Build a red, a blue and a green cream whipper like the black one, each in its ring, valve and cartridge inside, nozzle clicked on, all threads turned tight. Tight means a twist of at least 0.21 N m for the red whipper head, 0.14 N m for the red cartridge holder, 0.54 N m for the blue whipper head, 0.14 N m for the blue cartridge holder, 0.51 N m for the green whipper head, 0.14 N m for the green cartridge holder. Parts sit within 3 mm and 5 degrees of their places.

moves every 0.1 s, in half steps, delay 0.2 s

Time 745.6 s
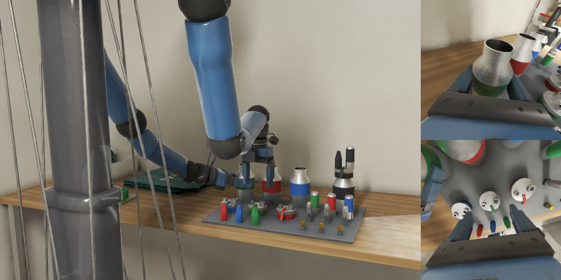C509 R534599604500600500581500441080e505548529 L530608648594526523524500403071e433541590

R497518503
R496538505500498500500
R496558502
R497568500
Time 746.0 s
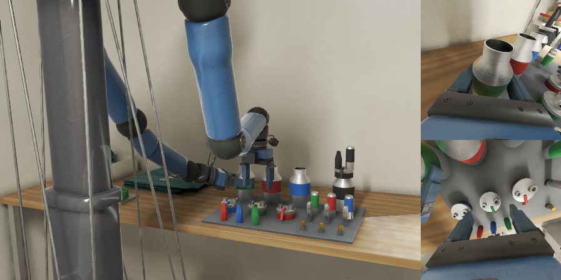C509 R534603604500600500581500441080e505548530 L530608648594526523524500403071e433541590

R498562499
R500548500
R500536500
R500524500
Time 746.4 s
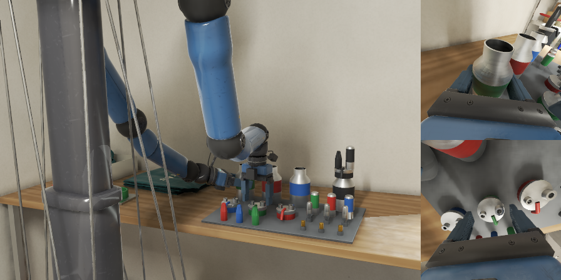C509 R533617604500600500581500442080e506548530 L530608648594526523524500403071e433541590

R500512500
hold
hold
hold
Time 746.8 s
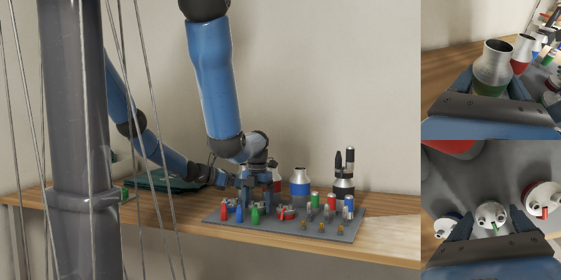C509 R533620605500600500581500442080e506547531 L530608648594526523524500403071e433541590

R500500500500500500472
hold
R500498500
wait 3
R500492500
